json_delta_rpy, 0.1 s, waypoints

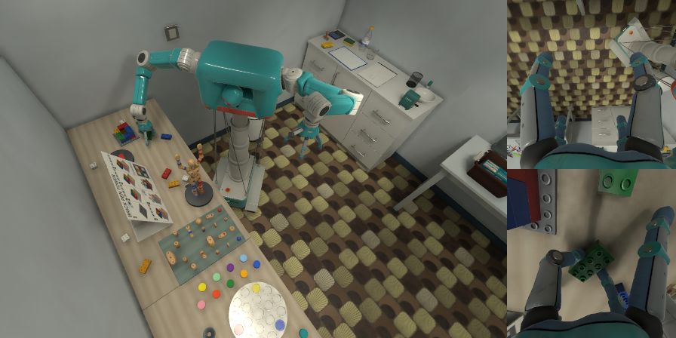R 174 -568 20, 0 1 -100, -32 95 1, 28, tips 0 -22 123, 94 0 111, 0 19 124, -96 0 109. L 431 352 517, 0 0 -100, -1 -100 0, 126, tips 0 73 123, 73 0 123, 0 -73 123, -73 0 123. Base. Camera 1119 218 1321, -54 -4 -84, -19 98 7

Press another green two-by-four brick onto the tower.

{"right": {"position": {"x": -0.2, "y": -0.8, "z": 7.9}, "rotation": {"roll": 0.2, "pitch": 0.1, "yaw": -0.6}, "grip": 0.09, "thumb": {"thumb_x": 0.0, "thumb_y": 24.1, "thumb_z": -15.1}, "index": {"index_x": -3.7, "index_y": 0.0, "index_z": 3.1}, "middle": {"middle_x": 0.0, "middle_y": -34.1, "middle_z": -24.6}, "ring": {"ring_x": 4.5, "ring_y": 0.0, "ring_z": 3.5}}, "left": {"position": {"x": 0.0, "y": -0.4, "z": -0.3}, "rotation": {"roll": 0.1, "pitch": 0.0, "yaw": 0.9}}, "base": {"forward": -0.4, "left": 0.0, "turn_left": 0.0}}
